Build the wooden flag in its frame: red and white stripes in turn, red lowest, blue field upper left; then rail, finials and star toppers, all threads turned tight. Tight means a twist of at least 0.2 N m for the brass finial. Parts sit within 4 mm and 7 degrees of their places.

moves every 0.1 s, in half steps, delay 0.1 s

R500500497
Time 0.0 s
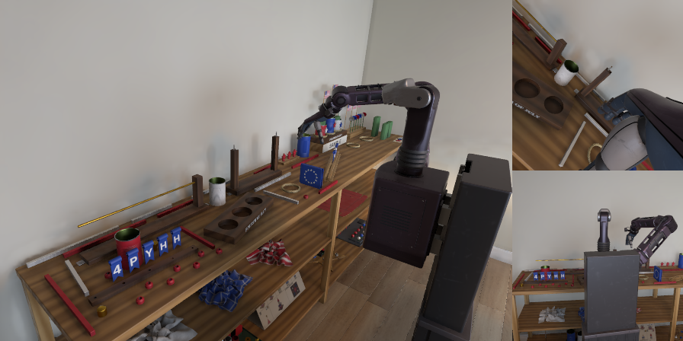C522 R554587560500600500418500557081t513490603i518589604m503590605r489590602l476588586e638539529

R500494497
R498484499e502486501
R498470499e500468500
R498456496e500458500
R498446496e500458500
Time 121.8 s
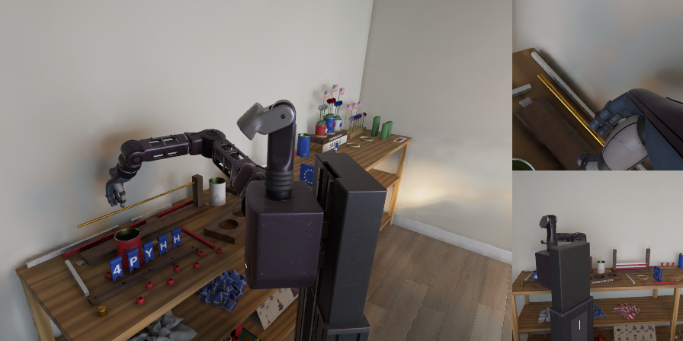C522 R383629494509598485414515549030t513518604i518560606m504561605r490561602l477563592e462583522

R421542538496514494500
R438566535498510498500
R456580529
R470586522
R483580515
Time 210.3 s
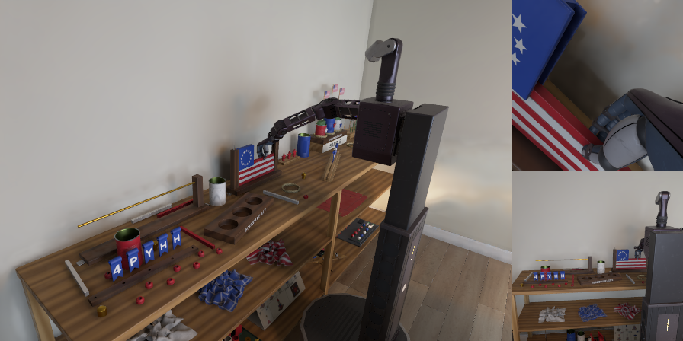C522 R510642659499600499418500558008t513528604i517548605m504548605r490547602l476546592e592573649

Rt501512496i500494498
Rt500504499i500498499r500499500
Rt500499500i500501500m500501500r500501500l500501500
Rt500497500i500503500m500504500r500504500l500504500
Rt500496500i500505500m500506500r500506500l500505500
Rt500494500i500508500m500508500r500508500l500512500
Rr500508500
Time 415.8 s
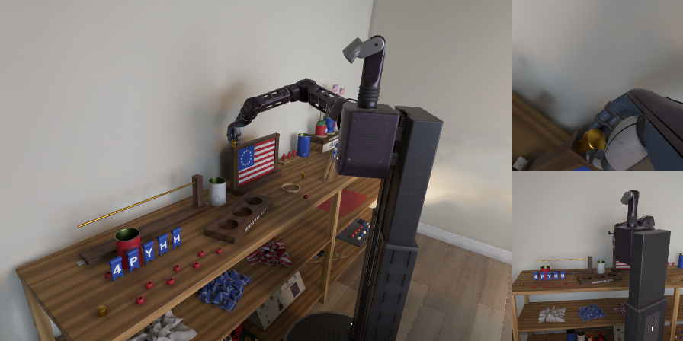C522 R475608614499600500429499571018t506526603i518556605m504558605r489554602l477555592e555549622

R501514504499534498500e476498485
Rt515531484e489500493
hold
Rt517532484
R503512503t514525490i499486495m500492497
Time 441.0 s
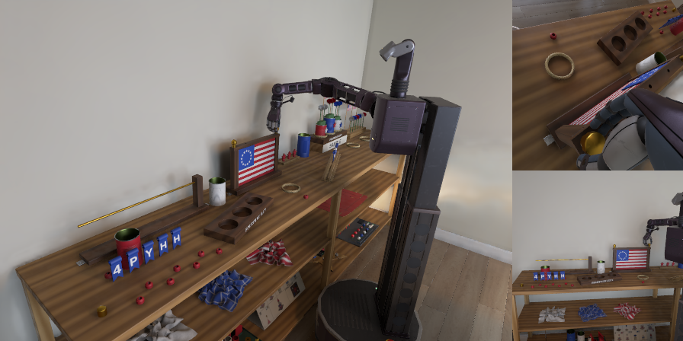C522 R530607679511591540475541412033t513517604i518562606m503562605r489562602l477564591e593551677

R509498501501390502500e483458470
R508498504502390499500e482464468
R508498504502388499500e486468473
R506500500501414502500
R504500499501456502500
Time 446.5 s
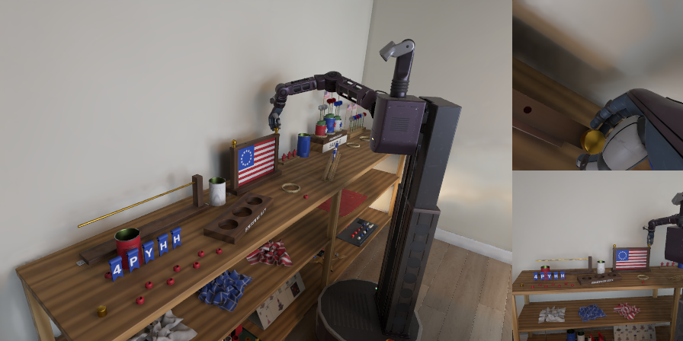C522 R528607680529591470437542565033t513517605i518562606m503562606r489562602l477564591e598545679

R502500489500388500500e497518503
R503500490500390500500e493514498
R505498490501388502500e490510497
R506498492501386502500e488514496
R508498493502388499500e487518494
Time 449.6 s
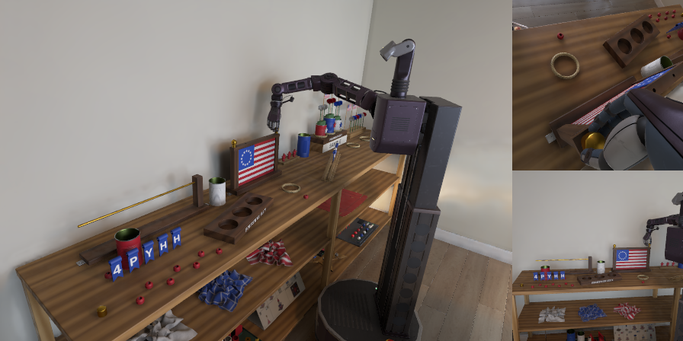C522 R530607679518591539463542417020t511523604i517555605m502557606r489550602l477552592e592546675

R495500504501612502500t504517495i500491497m501493498e521510522
R498502505500612500500t503514496i499492498m501494498
R498500507500614500500t502513496m501492497e515500512
R500500506500612500500t502515496
R503500508500612500500t502519494i499488496m500491497e511496507
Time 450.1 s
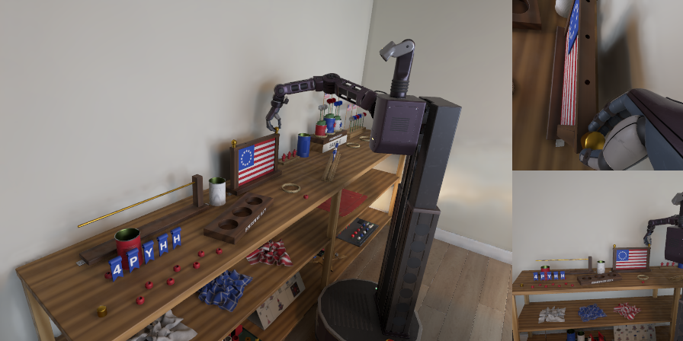C522 R528607679542590505410543490022t513523604i518556605m503558606r489550602l477552592e596547679

R505500507500610500500t503523492i499486495m500490496e507490502
R506500506502612499500t503524491
R510498505502612499500t503525491
R512498504500612500500t503526490i499486495m501490496e492482490
R512500504500614500500i499484495m501489496e491482486
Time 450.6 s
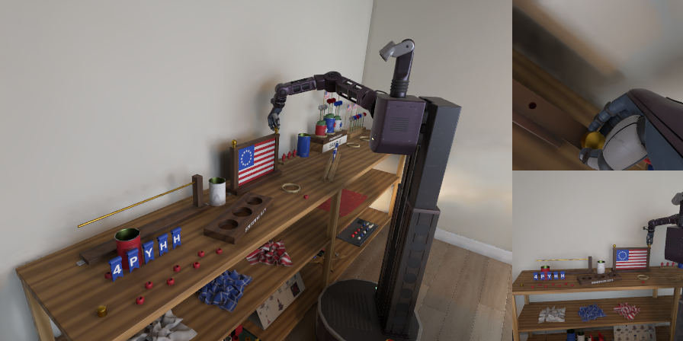C522 R528607680526591467444542571021t513523604i518556605m503557605r489550602l477552592e597544679

R513500502501614497500t502525490i499485495e486488484
R515500499501612497500t501524491e486492484
R514500497499612498500t501523492i499486496m501490497e486494484
R513500495499612498500t500522492i499487496e483496483
R514500493499612498500t500520493i498488496m500491497e481496481
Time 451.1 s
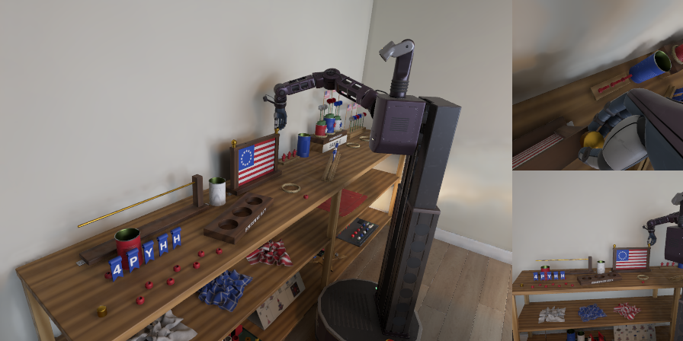C522 R528607681484590461532543585021t514523604i519555605m503557605r489550602l477552592e595540675

R512500492499604498500t500519494i498489497m500492497e482494479
R508500493499566498500t500517495i499490497e486496484
R506500494499526498500t499517495i499491497m501493497
Rt499516495i499492497m501494497
Ri499493498
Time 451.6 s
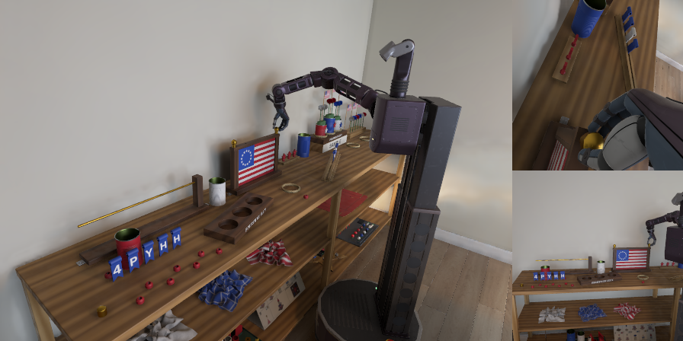C522 R529607681462590480580543543021t514522605i518554605m503556605r489550602l477552592e591539671

Rt500514496i499494498m500495498
R504498494500494500500t500505499i500498500m500498500
R502500495500480500500t500499500i500501500m500501500r500501500l500501500
R501500496499444498500t500497500i500503500m500503500r500504500l500504500
R497500499499406498500t499495500i500505500m500505500r500506500l500506500
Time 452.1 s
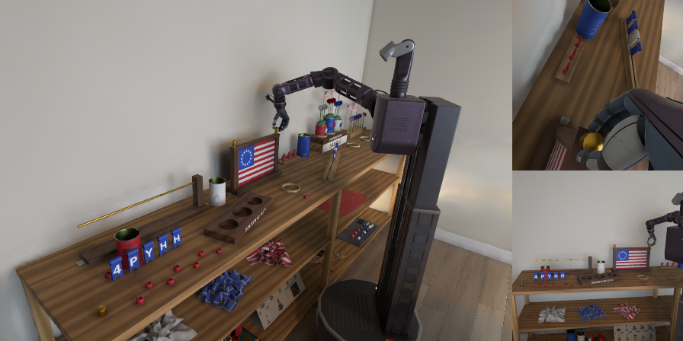C522 R529608681465590476575543551025t514519605i518556605m503557605r489551602l477553592e592539672

R496498499500388500500i500506500r500509500l500509500e516500515
R495498498501384502500t499498500r500508500l500508500
R494496496501386502500t499500500i499501500
R494498496500384500500t499501500
R494498496500386500500
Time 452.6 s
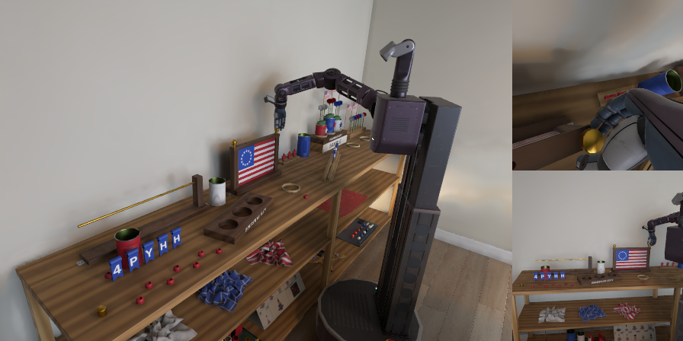C522 R529607681502591458495542590034t513516605i518562605m503562606r489561602l477563592e596540676

R495500493500386500500
R497498491500386500500
R499498490501386502500
R501498491501386502500e503516508
R503500490500384500500e499516503
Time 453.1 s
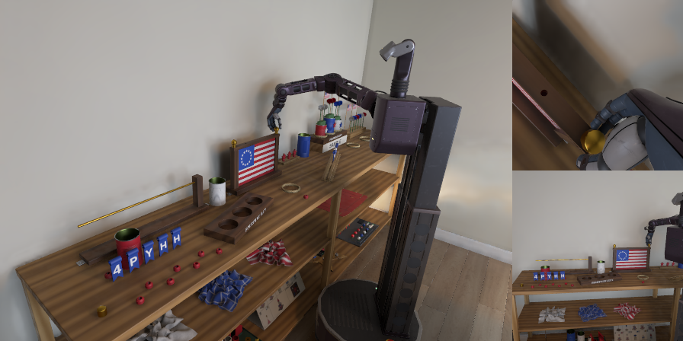C522 R529608680538591481419542541033t513517605i517561605m503562606r489562602l477563592e598546680

R502498489500384500500e494520500
R505498490500386500500e490516497
R507500491500384500500e489512493
R508500493500386500500
R509498495501384502500
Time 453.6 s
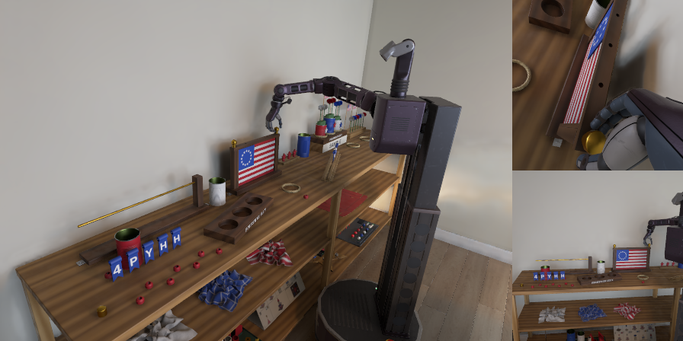C522 R529608679535591523425542449033t513517605i517561605m503562606r489562602l477564592e596550679

R509498495501384502500e485498486
R509498497502384499500e482484479
R509498497502386499500e481476477
R510498499500384500500e482468474
R507498502500384500500e482460466
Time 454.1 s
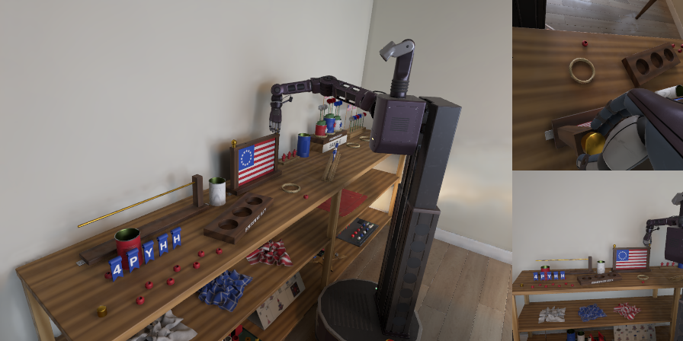C522 R530608680497591542507542410033t513517605i517561605m503562606r489562602l477564592e592549676

R508498504500384500500e482462466
R507498502501394502500e492468477
R504498501501432502500
hold
R502500499502496499500
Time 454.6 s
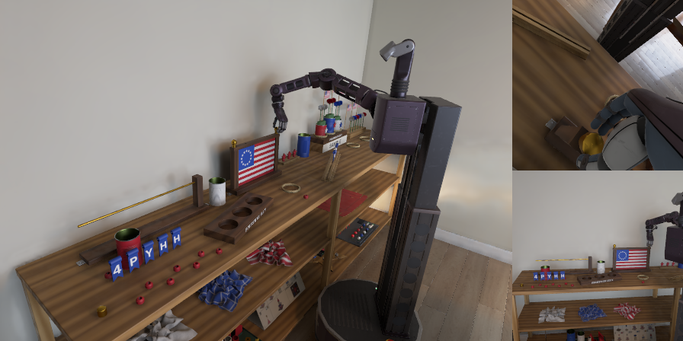C522 R530608680466590526571543445033t513517605i517561605m503562606r489562602l477564592e589541669

hold
R503498497500500500500t500506500i500495500m500494500r501495500l500495500
R502498495500502500500
R501498497500504500500t500503500i500495500m500494500r500495500l500495500
R501498497500510500500i501500500m500499499r500494500l500494500
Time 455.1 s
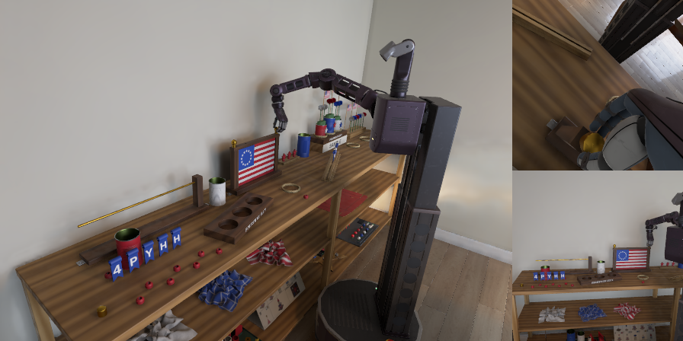C522 R530608680466590526571543444026t513519605i517557605m503557606r490557602l477559592e589541669

R501498496500522500500t501517495i500494498m500496498
R500498494500558500500t503531488i500486495m500492496e501512508
R497498492500594500500t505538482i499481493m500489496e510528522
R497498492500610500500e513528525
R497500492500614500500i499481493m501487496r500499500l500499500e514520521
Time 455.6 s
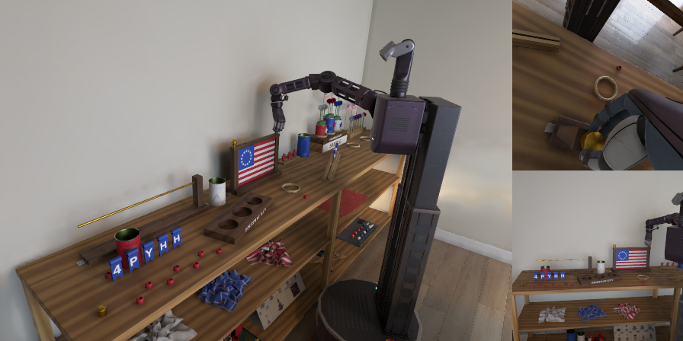C522 R530607680484591539535542417021t512523604i518555605m503557605r490552602l477554592e589543671

R494502494500616500500t505534484m501487495e514512516
R494502496498616501500t505531486i499483494e515508518
R496502499498614501500t505527489i498487496m501488496e520506520
R494502502500614500500t505524491i497490496m501490496
R495502504500616500500t504520493i498491497m501491496e521504518
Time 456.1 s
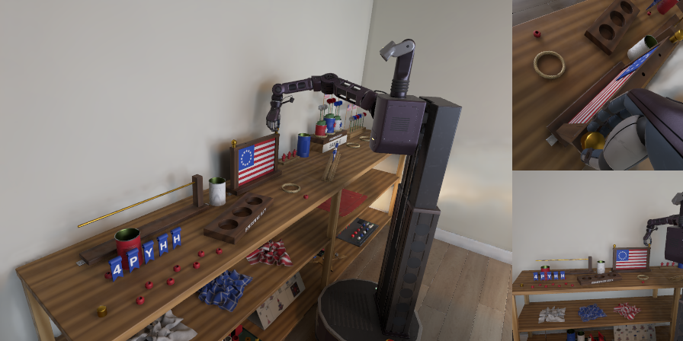C522 R529607679526591533446542427020t511523604i519554605m502557606r490551602l477553592e593546676

R498502505501616502500t504518495i498492498m501491497e523508522
R498502507501614502500t503517495
R501500508502616499500t503518495e515502512
R503500508502616499500i499490497
R505502507500616500500
